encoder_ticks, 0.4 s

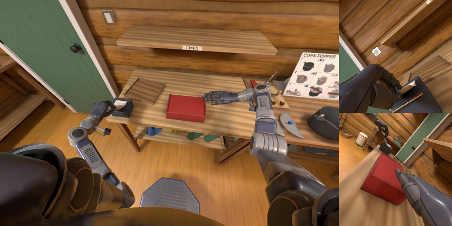R joints 25 59 -18 30 71 -93 -95, 611 -224 78, 5 31 -95, 17 93 32, 28, tips 56 104 75, 26 140 101, 4 153 102, -18 145 97, -40 123 85. L joints 19 1 32 103 67 -56 -66, 479 401 116, 68 0 -74, -74 1 -68, 0, tips 15 -40 124, 24 -53 125, 6 -53 124, -10 -40 59, -21 -39 54. Torso joints 583. Base. Head 8 53. Camera 107 10 636, 59 8 -80, 14 -99 0
2330,2719,1844,2388,2851,987,967,28,56,104,75,26,140,101,4,153,102,-18,145,97,-40,123,85,2261,2057,2410,3218,2810,1412,1296,0,15,-40,124,24,-53,125,6,-53,124,-10,-40,59,-21,-39,54,583,0,0,2048,2139,2652

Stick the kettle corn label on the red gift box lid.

2330,2719,1844,2388,2851,987,967,28,56,104,75,27,144,96,4,153,102,-18,145,97,-40,123,85,2268,2144,2405,3279,2682,1323,1437,0,16,-45,122,23,-49,124,6,-52,123,-10,-41,58,-21,-40,53,584,0,0,2048,2137,2652
